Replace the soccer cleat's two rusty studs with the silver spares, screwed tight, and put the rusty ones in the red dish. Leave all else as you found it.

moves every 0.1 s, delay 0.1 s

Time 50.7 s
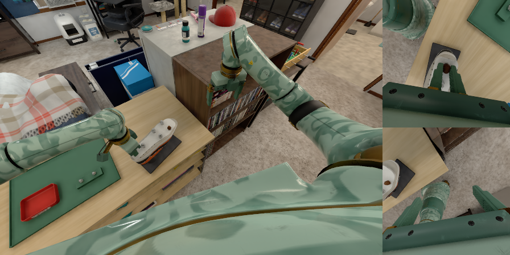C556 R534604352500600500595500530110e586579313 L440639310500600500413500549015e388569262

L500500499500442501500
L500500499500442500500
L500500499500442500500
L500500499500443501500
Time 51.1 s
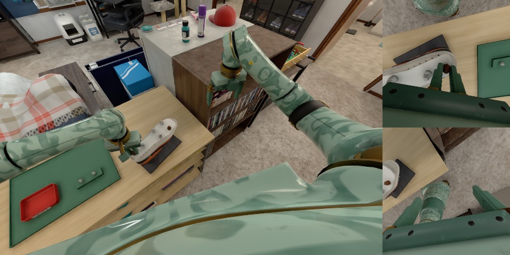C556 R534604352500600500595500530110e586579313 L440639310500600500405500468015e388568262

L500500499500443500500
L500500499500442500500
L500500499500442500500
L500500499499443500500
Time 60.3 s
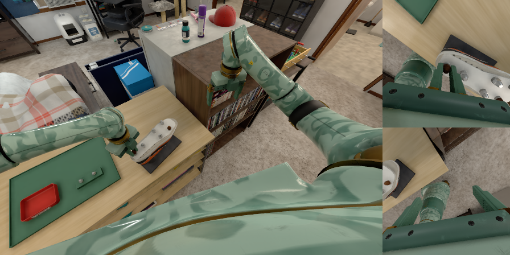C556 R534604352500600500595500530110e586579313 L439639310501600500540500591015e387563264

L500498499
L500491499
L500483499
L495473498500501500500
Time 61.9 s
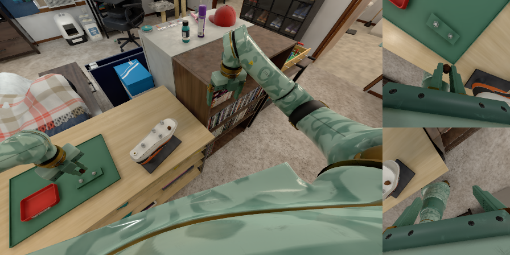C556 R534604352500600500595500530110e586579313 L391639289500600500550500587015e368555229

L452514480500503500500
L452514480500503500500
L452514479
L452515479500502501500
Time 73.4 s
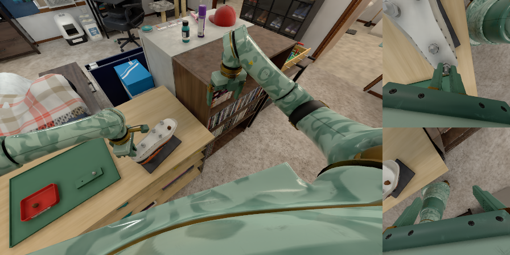C556 R534604352500600500595500530110e586579313 L440639310500600500514500401015e388565264

L499502500500556500500
L500501500500556500500
L500501500500556500500
L500501500500556500500
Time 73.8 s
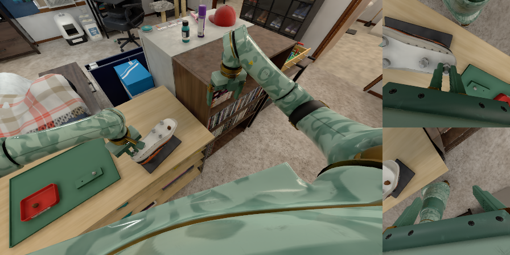C556 R534604352500600500595500530110e586579313 L440639310500600500431500428015e388566264

L500501500500556500500
L500501500500557500500
L500500500500556500500
L500500500500556500500
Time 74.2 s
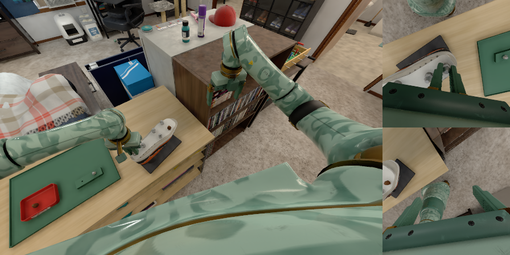C556 R534604352500600500595500530110e586579313 L440639310500600500400500500015e388567263

L500500500500556500500
L500500500500552500500
L500500500500533500500
L500500500500513500500
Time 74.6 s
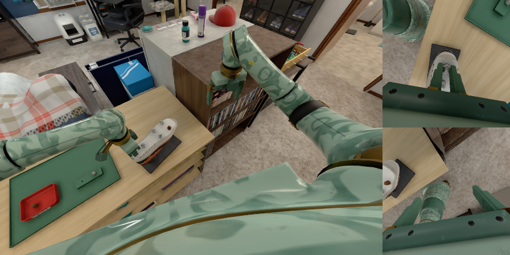C556 R534604352500600500595500530110e586579313 L440639310500600501427499569015e388567263

hold
hold
L500500500500500500513
hold
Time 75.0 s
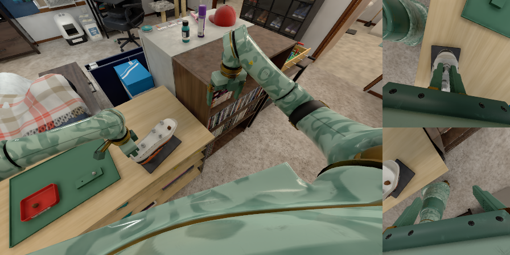C556 R534604352500600500595500530110e586579313 L439639310500600501431499572015e388567263

hold
hold
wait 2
L500499499500477500500
L500499499500455500500
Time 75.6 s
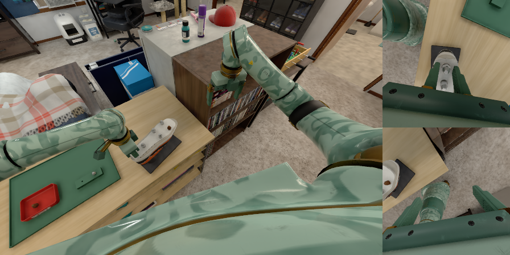C556 R534604352500600500595500530110e586579313 L439640310500600501431499572028e388567263

L500499500500445500500
L500500500500445500500
L500500500500445500500
L500500499500444500500
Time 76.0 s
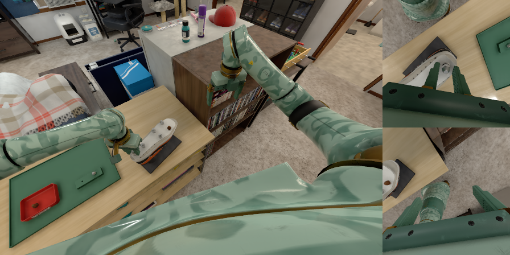C556 R534604352500600500595500530110e586579313 L439639310500600500400500500028e388567263

L501499499500444500500
L500499499500445500500
L500499500500445500500
L500500500500445501500
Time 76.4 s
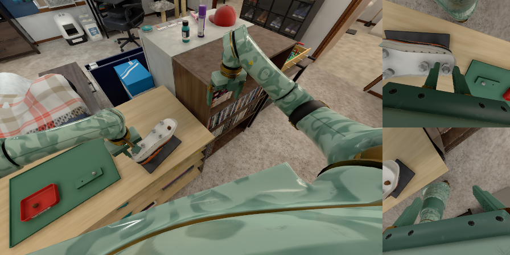C556 R534604352500600500595500530110e586579313 L439639310500600500431500428028e388566263

L500500500500444501500
L500499500500444500500
L500499499500445500500
L500500499500445500500
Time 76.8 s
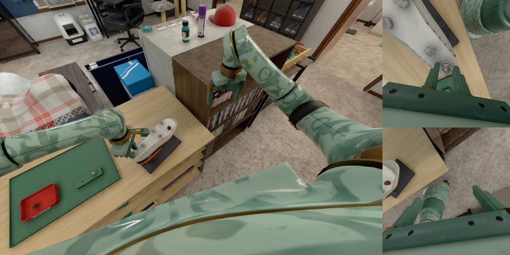C556 R534604352500600500595500530110e586579313 L439639310500600500505500400028e388565264

L501500499500445500500
L500500500500444500500
L500499500500445500500
L500499500500445500500
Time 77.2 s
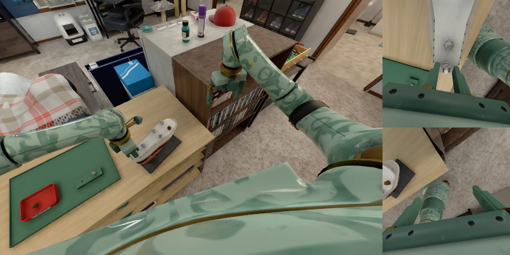C556 R534604352500600500595500530110e586579313 L440639310500600500568500427028e388564264

L500499500500445500500
L500500500500444500500
L500500499500444500500
L500500499500445500500
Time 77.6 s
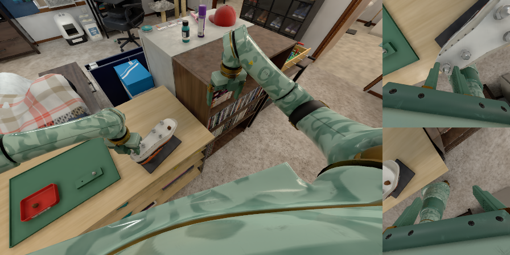C556 R534604352500600500595500530110e586579313 L439639310500600500600500509028e387563265

L500499499500445500500
L500499500500445500500
L501499500500444500500
L501500500500448500500
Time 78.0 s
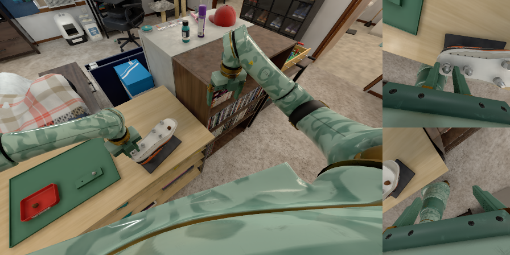C556 R534604352500600500595500530110e586579313 L439639310501600500563500578028e387562265

L500500499500467500500
L500499499500487500500
L500499500
L500500500500500500472
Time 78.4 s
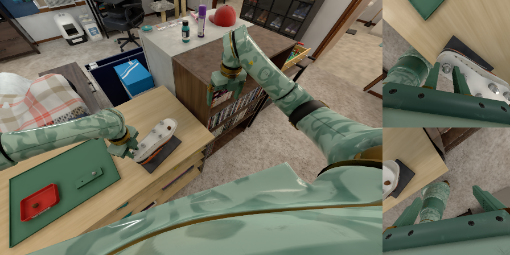C556 R534604352500600500595500530110e586579313 L440639310501600500527500596028e387562265

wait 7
L500500499
hold
hold
L500500499500523500500
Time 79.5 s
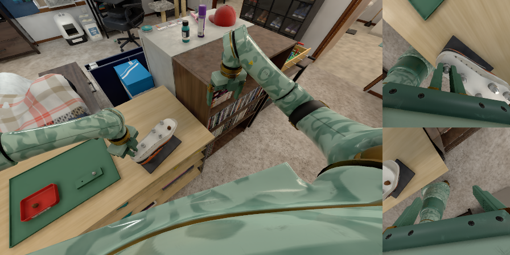C556 R534604352500600500595500530110e586579313 L440639310501600500528500596015e387562265

L500500499500547500500
L500500499500557500500
L500500499500557500500
L500500499500558500500
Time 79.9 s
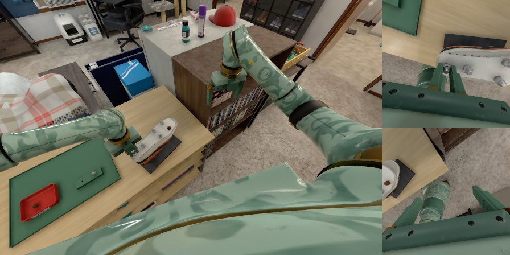C556 R534604352500600500595500530110e586579313 L440639310500600500579500561015e387562265

L500500499500558500500
L500500499500557500500
L500500499500557500500
L500500499500558500500
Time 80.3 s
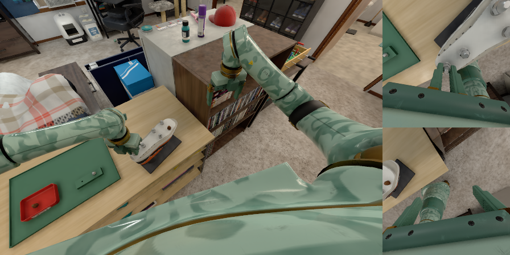C556 R534604352500600500595500530110e586579313 L440639310500600500598500482015e387563265

L500500499500558500500
L500500499500558500500
L500500499500558500500
L500500499500558500500
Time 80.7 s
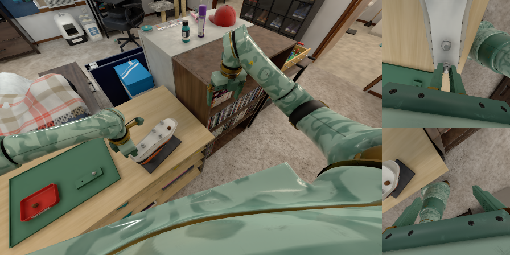C556 R534604352500600500595500530110e586579313 L440639310500600500561500421015e388564264

L500500499500557500500
L500500499500558500500
L500500499500558500500
L500500499500558500500
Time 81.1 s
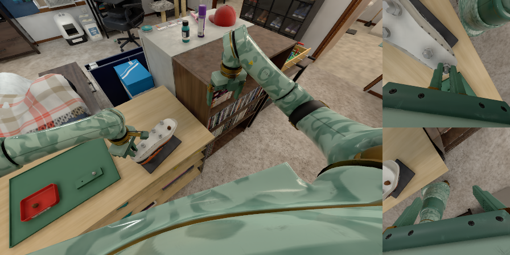C556 R534604352500600500595500530110e586579313 L440639310500600500471500404015e388565264

L500500499500557500500
L500500499500558500500
L500500499500558500500
L500500499500557500500e500499501
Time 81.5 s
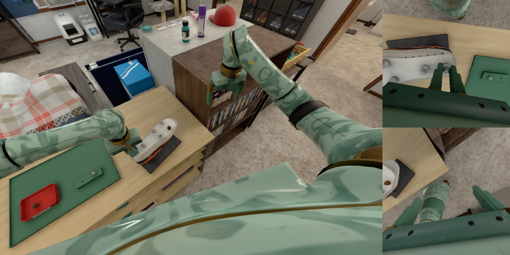C556 R534604352500600500595500530110e586579313 L440639310500600500410500457015e388566263

L500500499500558500500
L500500499500558500500
L500500499500556500500
L500500499500546500500
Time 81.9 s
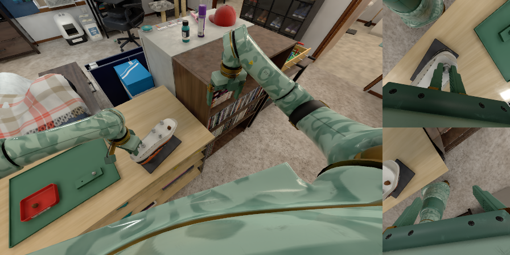C556 R534604352500600500595500530110e586579313 L440639310500600500404500529015e388566263

L500500499500533500513
L500500499500518500500
hold
L500499500500501500500
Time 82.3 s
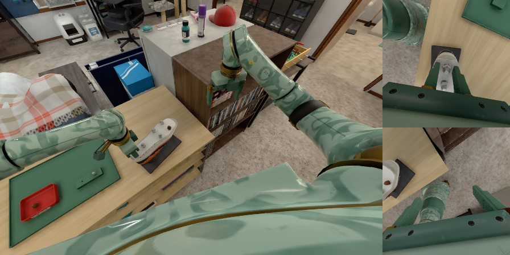C556 R534604352500600500595500530110e586579313 L440639310500600500431500572028e388567263

hold
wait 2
L500500500500477500500
L500500500500454500500
L500500500500444500500
